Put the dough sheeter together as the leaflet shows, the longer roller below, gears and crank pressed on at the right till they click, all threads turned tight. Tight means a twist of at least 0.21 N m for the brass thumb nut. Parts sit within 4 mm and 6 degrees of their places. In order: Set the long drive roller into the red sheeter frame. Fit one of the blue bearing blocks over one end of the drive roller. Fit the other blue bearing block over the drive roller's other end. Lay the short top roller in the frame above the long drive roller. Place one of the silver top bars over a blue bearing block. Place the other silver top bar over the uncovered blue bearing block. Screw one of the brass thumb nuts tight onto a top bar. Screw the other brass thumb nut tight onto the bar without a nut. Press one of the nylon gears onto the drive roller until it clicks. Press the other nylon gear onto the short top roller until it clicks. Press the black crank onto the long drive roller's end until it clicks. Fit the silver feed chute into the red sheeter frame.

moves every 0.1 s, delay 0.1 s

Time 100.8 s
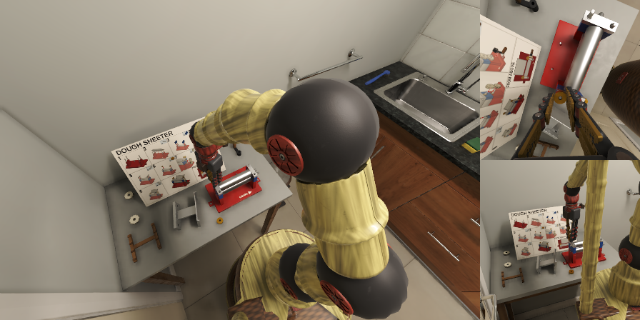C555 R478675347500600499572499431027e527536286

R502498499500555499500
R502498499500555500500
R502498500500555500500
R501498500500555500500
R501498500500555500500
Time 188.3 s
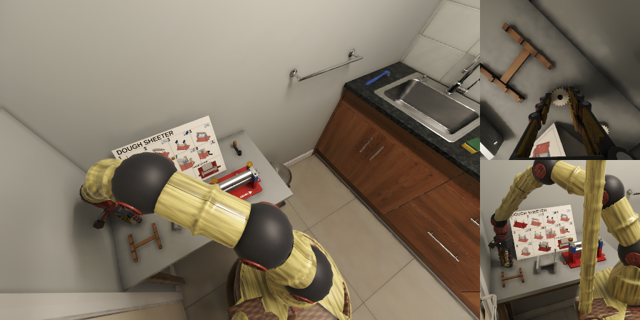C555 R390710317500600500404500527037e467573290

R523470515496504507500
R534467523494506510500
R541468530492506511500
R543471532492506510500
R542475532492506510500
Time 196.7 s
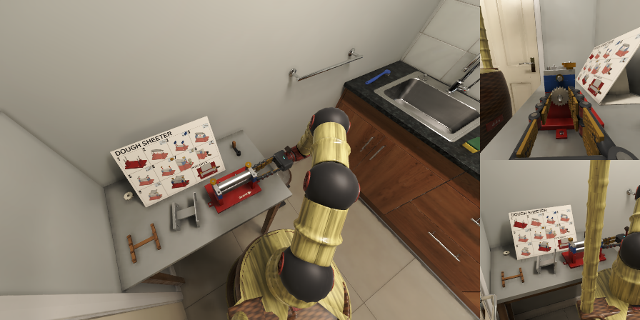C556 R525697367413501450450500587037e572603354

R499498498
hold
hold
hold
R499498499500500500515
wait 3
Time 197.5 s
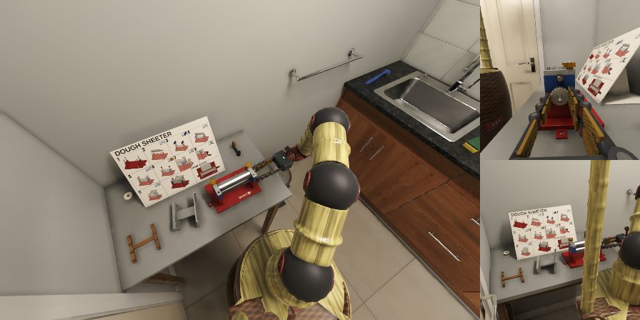C556 R525697366413501450450500587037e572603354

hold
hold
hold
R506498502501500500500
R516497508502499500500
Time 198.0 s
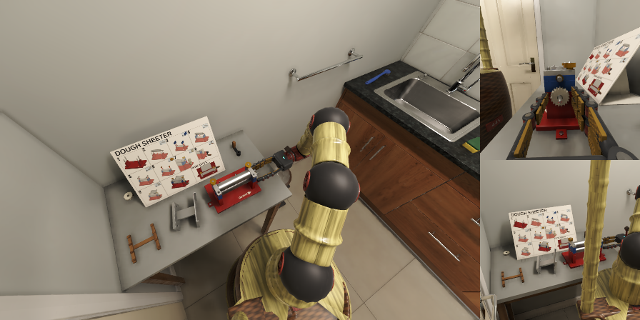C556 R525697366413501450450500587052e572603354

R519485511508499499500
R513466510517498499500
R499451505525498498500
R485448498528496498500
R473451492527495498500
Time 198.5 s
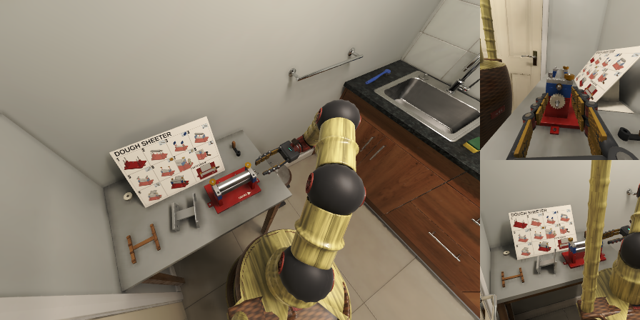C556 R530686371414512450449482584052e572590348

R466455490525494498500
R462459488523493498500
R459462486523492498500
R456465484522492499500
R454467482522491499500
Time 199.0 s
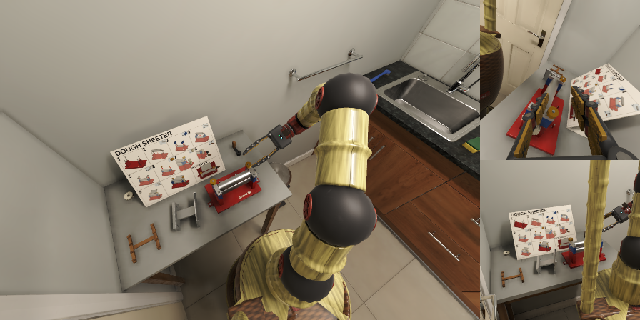C556 R514664367420538453439451563052e558560329

R453470481522490498500
R452473481522489497500
R451476481521489497500
R450478481520488498500
R449481481520487498500
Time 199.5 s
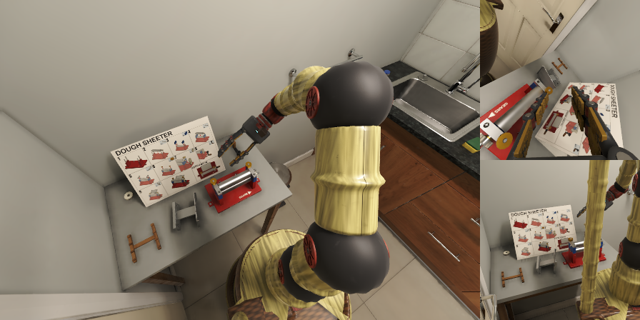C556 R491650358431559458429436528052e544543305

R449484480519486497500
R448486480519486496500
R448489480518485496500
R447493480518484496500
R447496480517484496500
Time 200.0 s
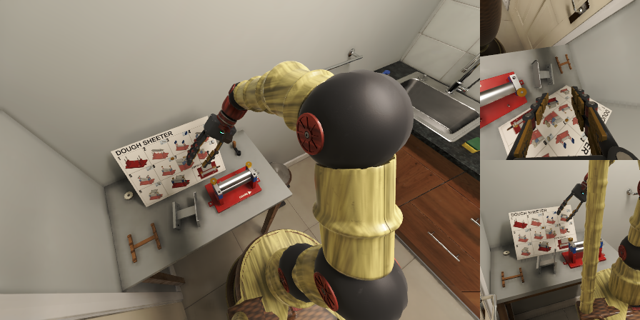C555 R462643347447578466423439482052e534536287

R447498481516483496500
R447501481515483496500
R447505482515482495500
R447508482514482494500
R447511483513481494500
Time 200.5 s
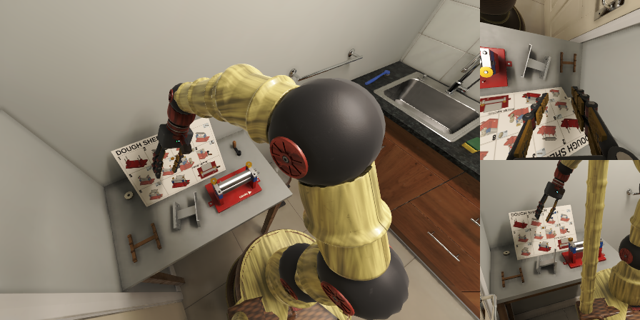C555 R437644339462589475428455447052e526536285

R448515485512481494500
R449519487512480493500
R450521489511480492500
R451525491510480492500
R453528494509480492500
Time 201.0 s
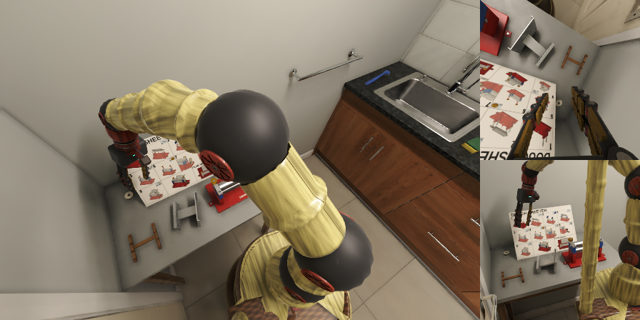C555 R411652332482597485448478417052e505543289

R455531498508480492500
R458534501508480492500
R461538505506483493500
R465541509505486494500
R469543514504490496500
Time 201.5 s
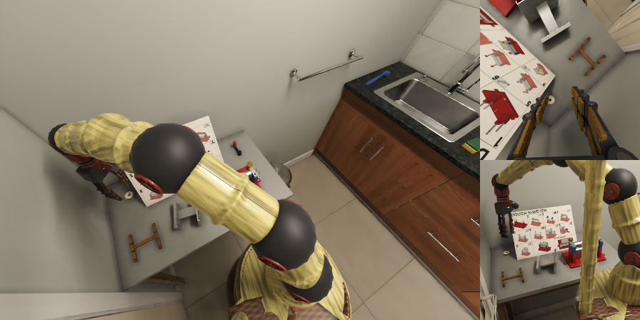C555 R387671332503600496480497402052e473566295

R473544518503494498500
R478545521501497499500
R483544523
R489538520
R493528514501500502500
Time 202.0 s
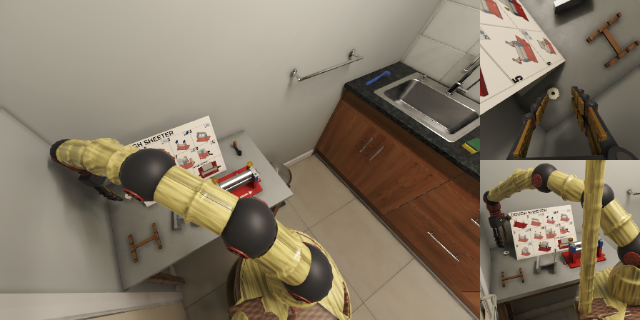C556 R375692341509600499489500401052e460586301

R498516506
R501505501
hold
hold
hold
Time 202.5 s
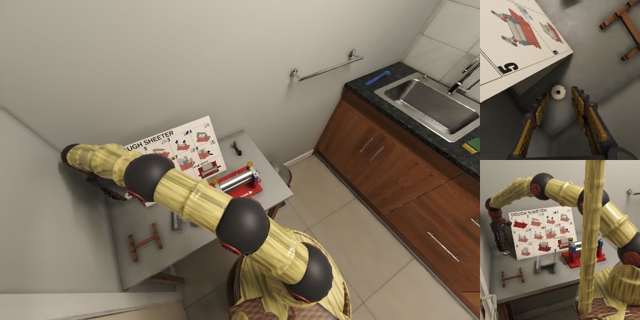C556 R373701345507600500489501401052e458593303

hold
hold
hold
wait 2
R503498500
R504497500
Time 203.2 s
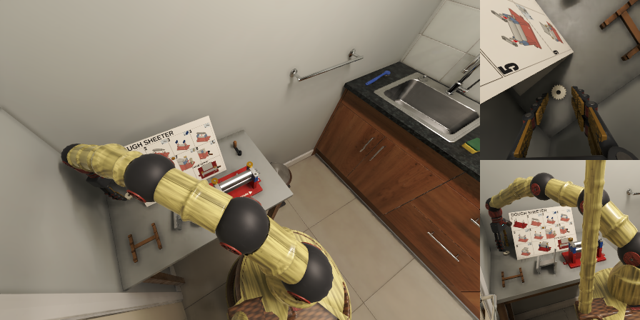C556 R372701345507600500489501401052e458593303

hold
hold
hold
hold
R501507500
R501515501
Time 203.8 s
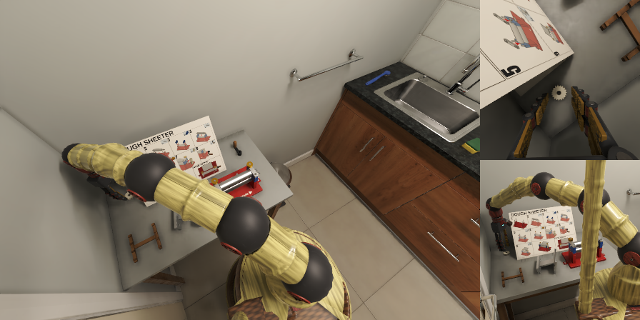C556 R373701345507600500489501401052e458592303

R501522501
R500519501500500500500
R501514500
R502507499
R502501499
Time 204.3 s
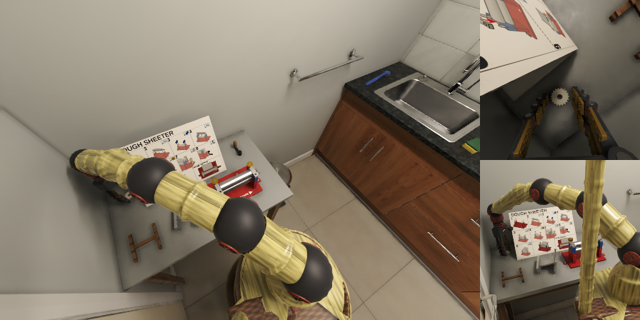C556 R373710346508600499489500401052e456599304

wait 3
R502498499500500500460
R502498499500500500460
R502498499500500500460
hold
hold
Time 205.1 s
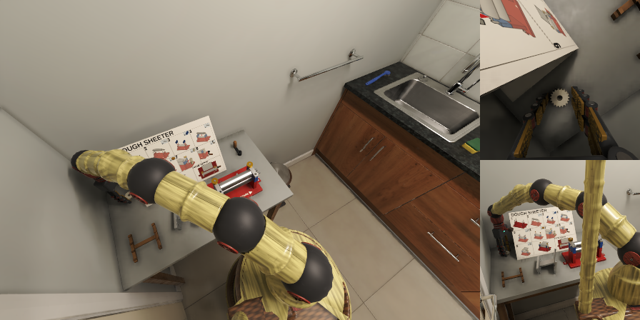C556 R373711346508600499489500401052e456599304

hold
R501498499500500500460
R501498499500500500460
R501498499500500501490
R502498499500500501490
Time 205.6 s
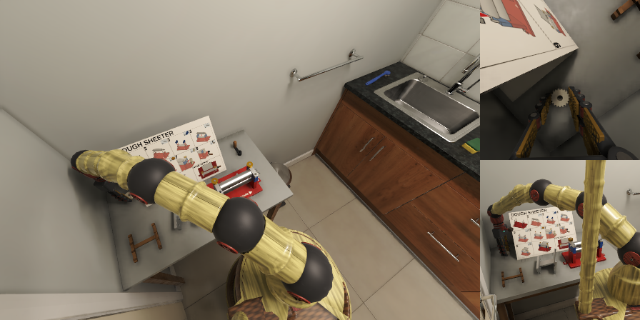C556 R373711346508600499489500401038e456599304

R502496499500500500490
R501486498
R499474496
R498458492
R499448488
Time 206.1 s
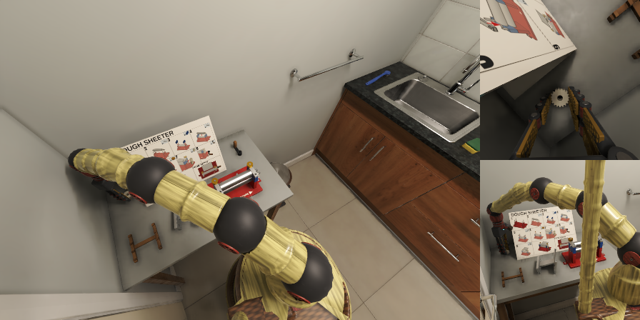C556 R373707345507600499489500401037e457596304

R507443485
R518446483
R530451483499502501500
R538455483498504502500
R544460484497507503500
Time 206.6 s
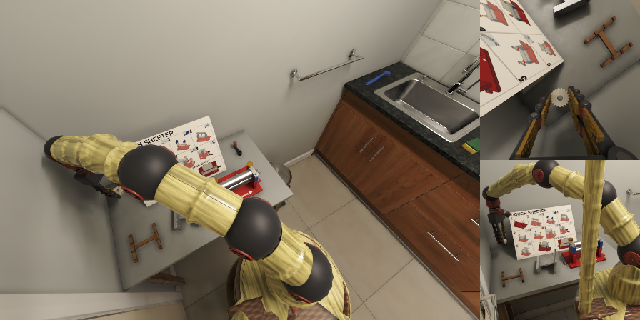C555 R380680337505600499487500401037e470570296

R547464485496510504500
R550468486494514506500
R551470487493518508500
R553472489491520509500
R554474490490522510500
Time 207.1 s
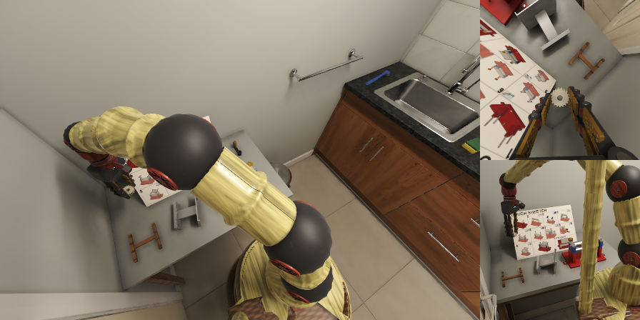C555 R401664331494600493469491405037e491551291

R556477491488522510500
R556480493488522509500
R556482495487521508500
R557484498486521507500
R558486500484520507500
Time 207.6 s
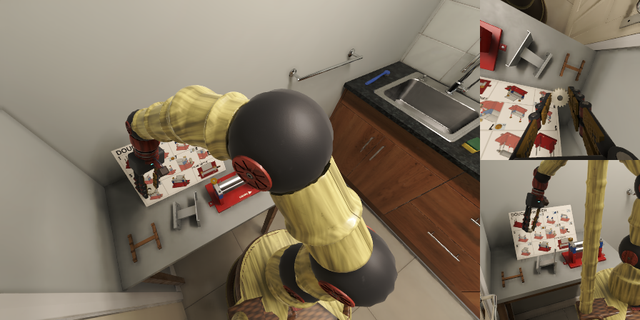C555 R427654327471594480440466428037e519537283

R559488502484520507500
R559491505483519506500
R559493507482519506500
R558496510481518505500e516503502
R558499513481517505500e512505510
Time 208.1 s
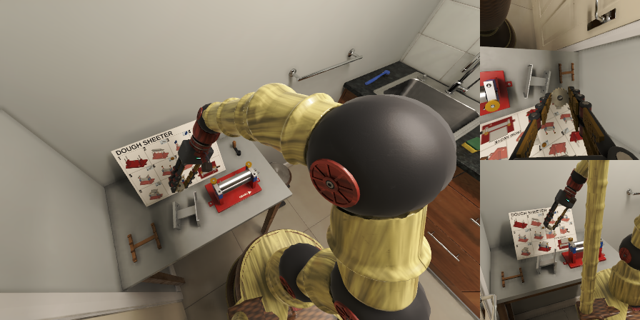C555 R456648329450581469426442466037e537534276

R558502515480516504500e508506522
R557504518479516504500e507507533
R556508521478515503500e509511544
R554510523477513503500e513516552
R552512526476512503500e517521558
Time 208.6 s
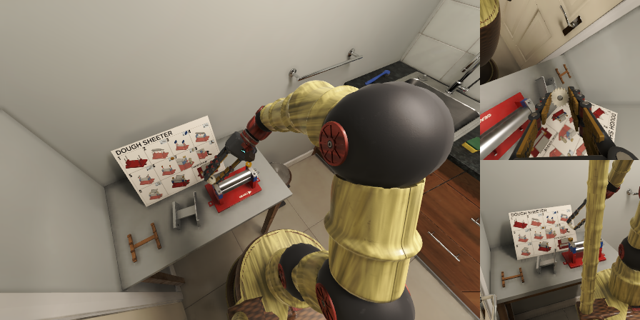C555 R484649337433563460429431511037e543537287

R550515527476512503500e522526561
R549518529476511503500e526531564
R547520531475510503500e529537564
R544522532475509502500e531544563
R542524533475507502500e532549560
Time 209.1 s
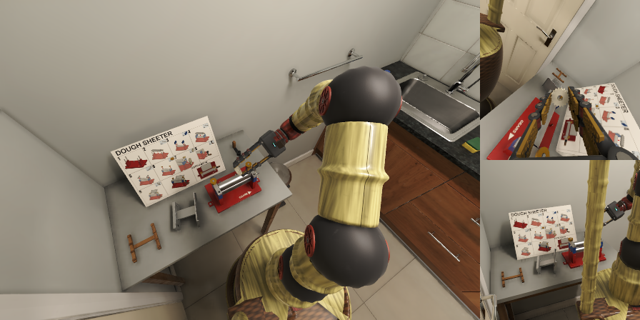C556 R509657351421540453439441553037e554550315

R539527533474506502500e532555558
R537531532473506502500e532562555
R532537528471505502500
R527541521470504503500
R517543509471503503500
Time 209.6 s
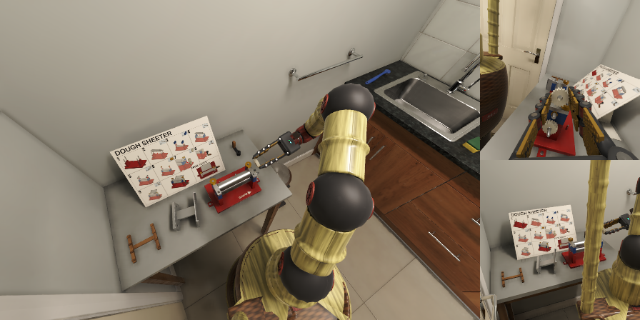C556 R528672368415514449448471580037e569577342

R508540499474502502500
R499525494484501501500
R493510493493500500500
R494501495
R497500497
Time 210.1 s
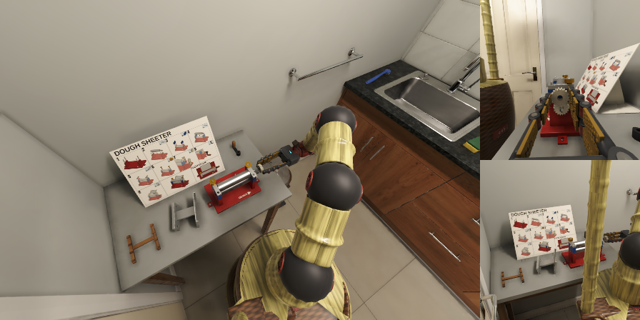C556 R531687369413492451450500587037e575601353

hold
hold
hold
hold
R499498498
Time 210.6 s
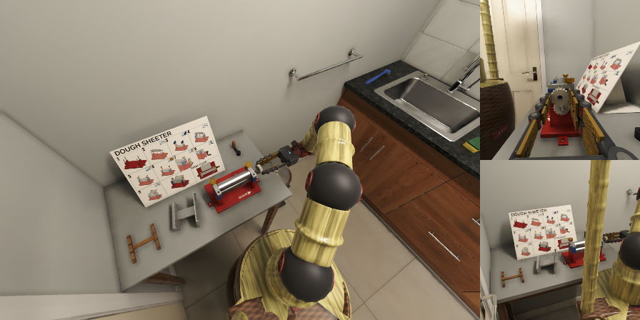C556 R531688369413492450450501587037e575601353

hold
R498498498
R497499498
hold
hold
hold
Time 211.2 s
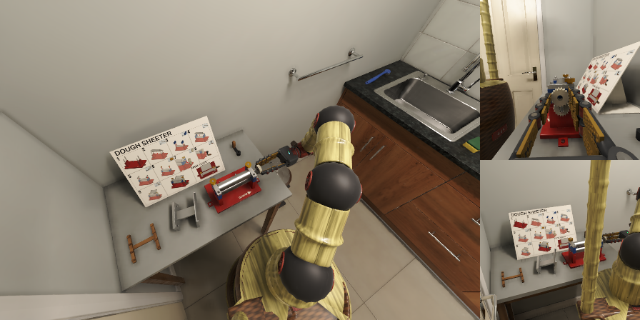C556 R530688369413492450450501587037e575601353

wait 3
R498497499
R497496499
R495495499501500499500
R494496498
R494497496
R495498495
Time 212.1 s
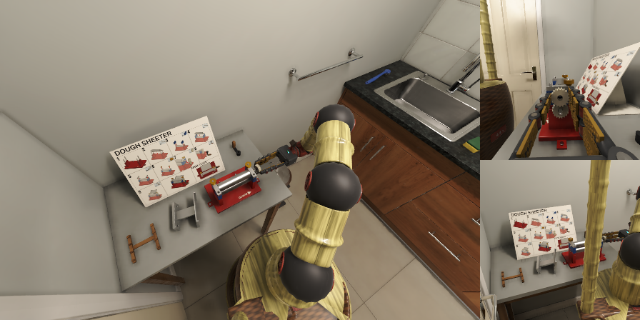C556 R528686369413494450450500587037e573599353

R495498496
R494499496
R494499496
R494499495
R494498495
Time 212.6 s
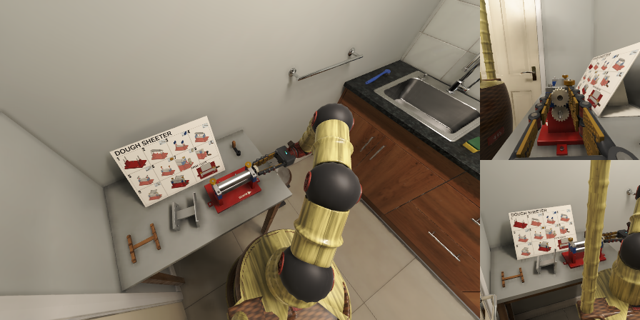C556 R526686367413494450450500587037e572598353

R494498495
R494498496
R494499496
R493499495
R499498498
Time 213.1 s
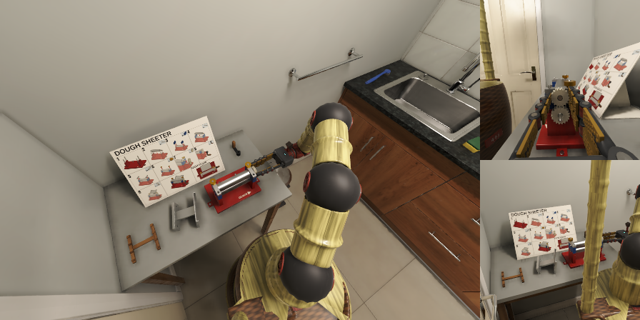C556 R524687366414494450450500587037e571598352

hold
hold
hold
hold
hold
R502498500
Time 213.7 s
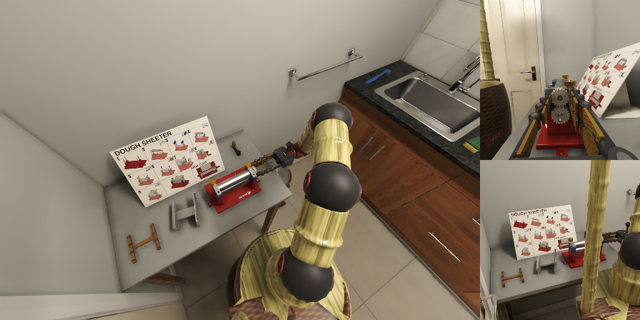C556 R524686366413494450450500587037e571598352

R505498501
R505498502
hold
hold
R500498499
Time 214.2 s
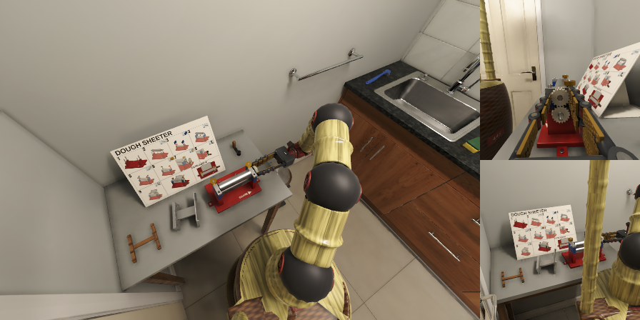C556 R526686367413494450450500587037e572598353

hold
hold
hold
R499498498
hold
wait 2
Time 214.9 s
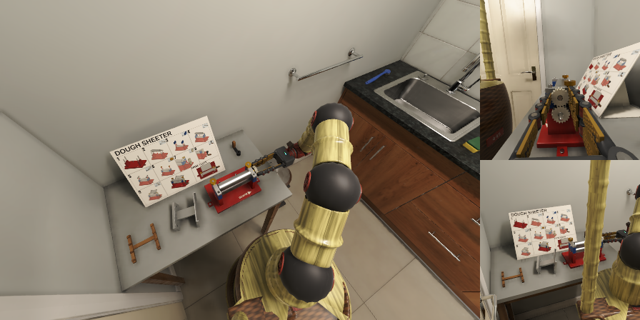C556 R525686367413494450450500587037e572598353

R499498499500500500513
hold
hold
hold
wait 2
R502499500
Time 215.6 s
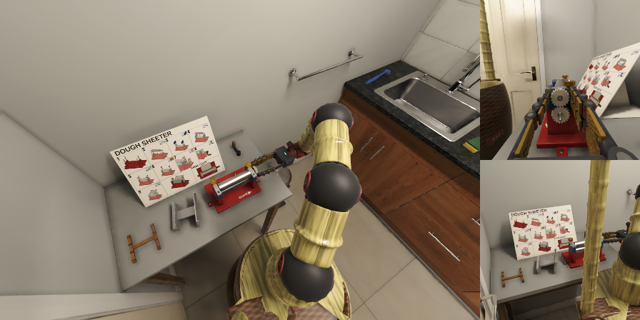C556 R525686367413494450450500587050e572598353

R510499505501500500500
R517498512504500499500
R512497518514500496500
R502496522525499492500
R491495522531497490500
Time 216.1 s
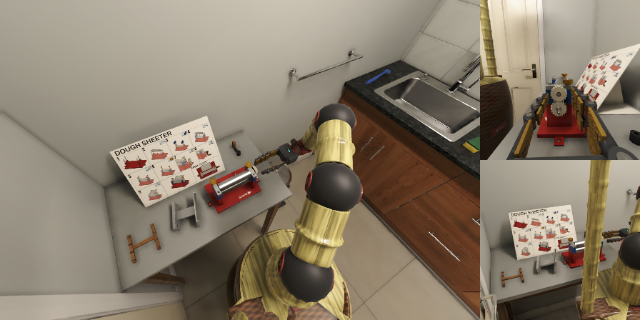C556 R530687371413499450450494587051e574597352

R485495522533496490500
R483496521532494490500
R484496522532492489500
R484496522531490488500
R482496521531488488500
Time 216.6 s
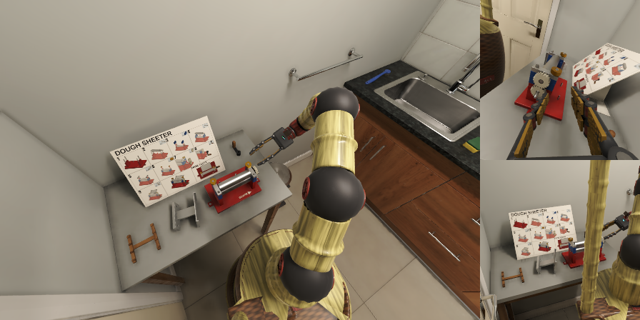C556 R523685385423545455437457564051e561576343

R482497520530486488500
R482498520528485487500
R482498521527484486500
R482499521526482486500
R482500520524480485500
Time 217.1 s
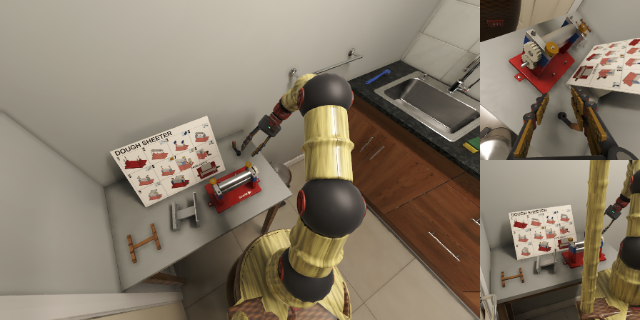C556 R515685395444576467417450525051e550565336

R482502520523480484500
R482504520521479483500
R484508517519478482500
R486512515517478481500
R490516512515480482500
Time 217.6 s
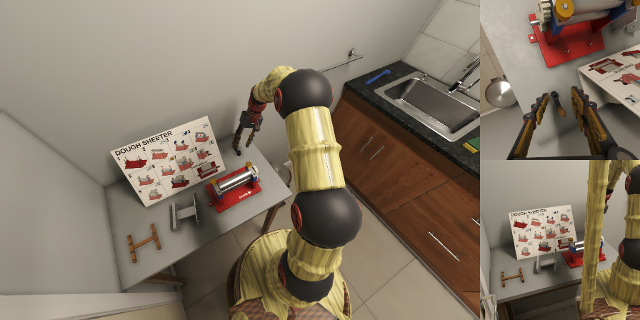C556 R507688406478597486407475475051e536560330

R494517506511485487500
R498516502506490491500
R501509500503496496500
hold
hold
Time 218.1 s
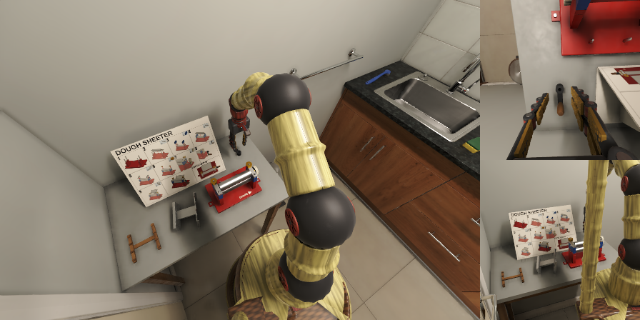C556 R504696409500600500413500450051e527562329

R502498498500500500500
hold
hold
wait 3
R503499499
hold
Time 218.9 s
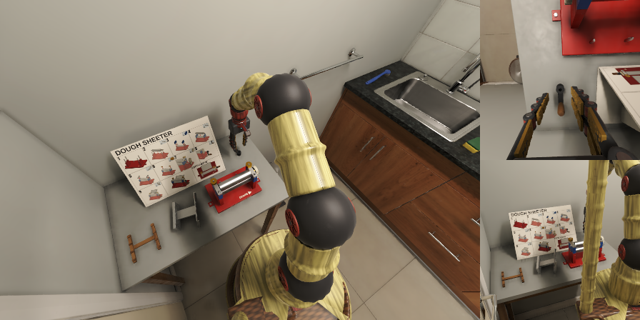C556 R504696409500600500413500451051e527561329

hold
hold
R501507499500500500487
R501516499
R501523499
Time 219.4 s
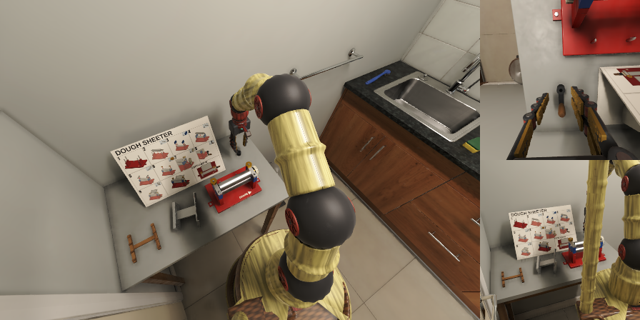C556 R504698409500600500413500451051e527562329

R501522500
R501522499
R501519499
R501514498
R501507499
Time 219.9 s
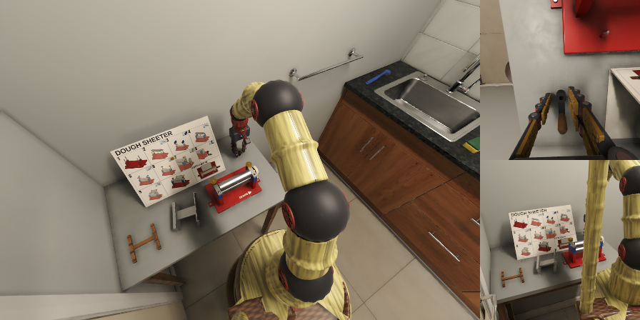C556 R504710409500600500413500451038e526568334

hold
R501499499
hold
hold
R501499499500500500463
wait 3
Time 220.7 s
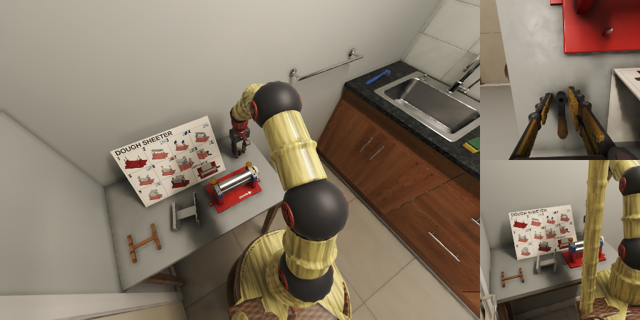C556 R504711409500600500413500451038e526569335

hold
hold
hold
hold
hold
